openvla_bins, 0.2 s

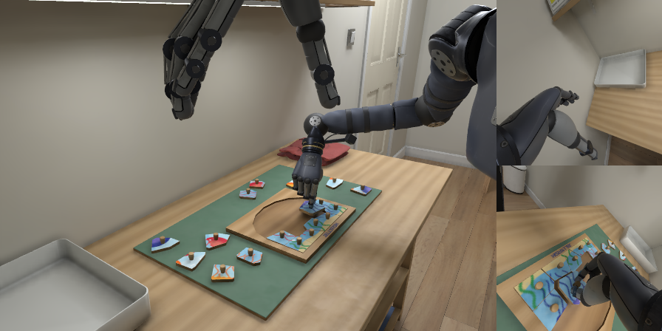R 180 105 1055, 1 93 37, -32 35 -88, 1, tips 16 35 124, 16 59 125, 7 44 67, -10 42 59, -22 41 54. L 8 -56 301, 1 93 37, 99 -5 10, 96, tips 15 12 123, 21 -106 124, 4 -106 125, -13 -107 122, -28 -104 102. Base. Camera 543, -1 -93 -37

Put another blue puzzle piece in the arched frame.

129 131 129 128 125 127 0 128 128 128 128 128 128 128 128 128 128 128 128 128 128 128 128 128 128 128 128 128 255 128 128 128 128 128 128 128 128 128 128 128 128 128 128 128 128 128 128
